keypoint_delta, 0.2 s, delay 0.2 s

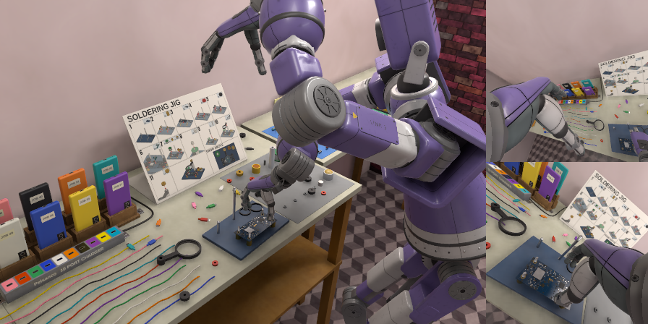R 65 805 1053, 0 100 0, -77 0 64, 66, tips 15 6 124, 24 87 125, 6 87 125, -10 41 66. L -8 336 947, 0 100 0, 98 0 -19, 96, tips 15 12 123, 21 -106 124, 4 -106 125, -13 -107 122. Base. Camera 877, 1 52 85, 100 -3 0

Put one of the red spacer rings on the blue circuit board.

R507476530504500497497500502t500500500i500500500m500500500r500500499 L500500501
